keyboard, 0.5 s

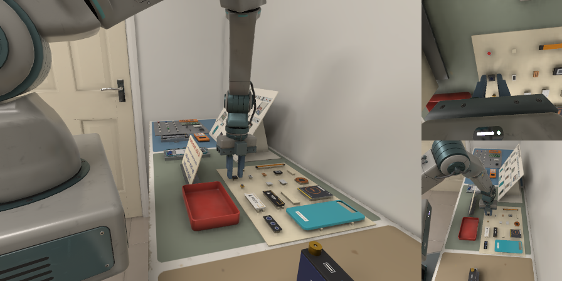R 79 297 631, 0 100 0, 97 0 25, 23. Base. Camera 323, 0 29 96, 100 -1 0

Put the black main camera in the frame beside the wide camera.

> a3 r27 w8 x10
